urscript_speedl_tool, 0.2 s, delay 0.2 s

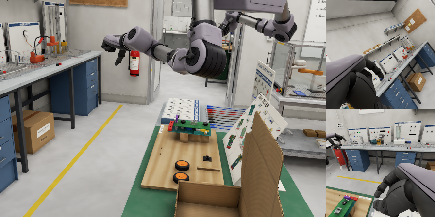R 270 169 1606, -9 79 -61, -99 0 15, 0, tips 15 37 124, 21 56 125, 5 43 74, -11 40 66, -27 38 59. L -200 177 1200, -38 79 49, 55 62 -57, 41, tips 15 -8 125, 24 -85 125, 5 -43 74, -11 -40 66, -27 -38 59. Base. Camera 597, 2 31 95, 100 -6 0

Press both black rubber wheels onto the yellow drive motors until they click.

speedl(in_tool([0.000, 0.000, 0.000, 0.00, 0.00, 0.00]), a=5) # right
rq_move(255) # right
set_thumb([0.000, 0.000, 0.000]) # right
set_index([0.000, 0.000, 0.000]) # right
set_middle([0.000, 0.000, 0.000]) # right
set_ring([0.000, 0.000, 0.000]) # right
set_little([0.000, 0.000, 0.000]) # right
speedl(in_tool([-0.031, 0.078, 0.080, -0.36, 0.23, -0.57]), a=5) # left
rq_move(143) # left
set_thumb([0.000, 0.000, 0.000]) # left
set_index([0.000, 0.000, 0.000]) # left
set_middle([0.000, 0.000, 0.000]) # left
set_ring([0.000, 0.000, 0.000]) # left
set_little([0.000, 0.000, 0.000]) # left
set_base([0.000, 0.000, 0.00])
